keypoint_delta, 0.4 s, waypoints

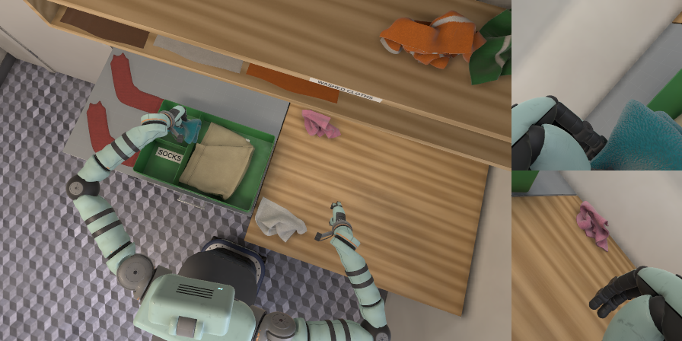R 290 1144 67, 0 100 0, 22 0 97, 44, tips 13 11 104, 18 67 105, 4 68 105. L -277 1069 421, 0 100 1, -35 1 -94, 12, tips 13 -16 105, 18 -41 105, 4 -42 107. Base. Camera 2073, 0 98 21, 100 0 0

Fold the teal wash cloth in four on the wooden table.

R500500500498500497500501505t500499500i500500500m500500500 L500501500504499513495499489t503461485i496522488m501514492 B497391495
